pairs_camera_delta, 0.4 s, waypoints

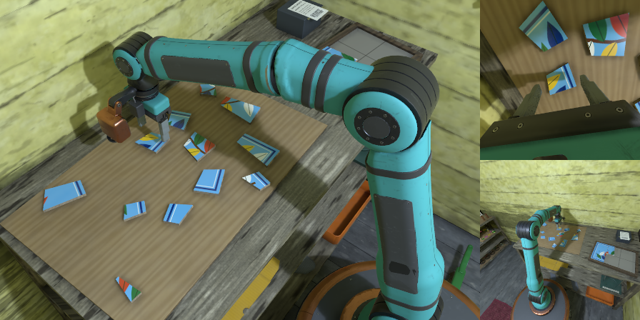R -222 -80 1120, 0 65 76, 77 48 -41, 76. Camera 856, 0 -65 -76

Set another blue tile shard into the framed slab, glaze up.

position x=-1 y=+20 z=+25 rotation rx=-0.1 ry=-0.5 rz=-0.3
